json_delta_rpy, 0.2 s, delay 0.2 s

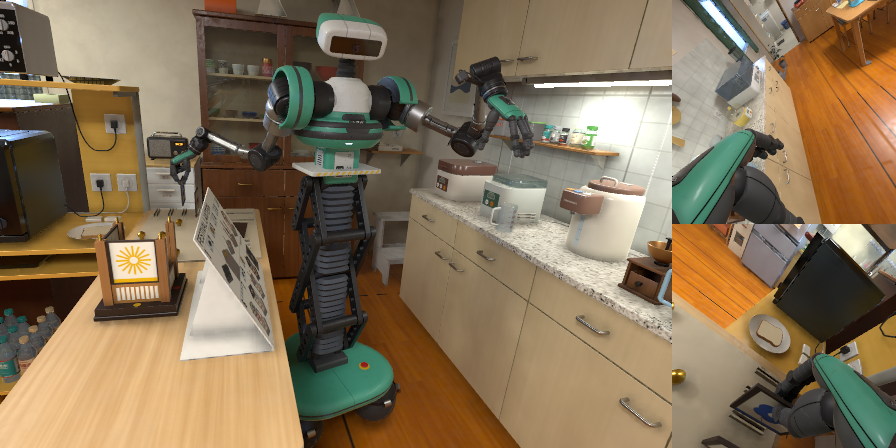R -485 -494 998, 0 0 -100, -25 -97 0, 0, tips 15 39 124, 24 53 126, 7 54 125, -10 41 58, -21 40 53. L 535 167 1268, 0 0 -100, -100 0 0, 96, tips 15 12 123, 21 -106 124, 4 -106 125, -13 -107 122, -28 -104 102. Base. Camera 1201 -677 1367, -83 46 -32, 47 88 6

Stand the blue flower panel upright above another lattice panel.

{"right": {"position": {"x": 31.3, "y": -7.6, "z": 13.8}, "rotation": {"roll": 0.0, "pitch": 0.0, "yaw": 4.3}}}
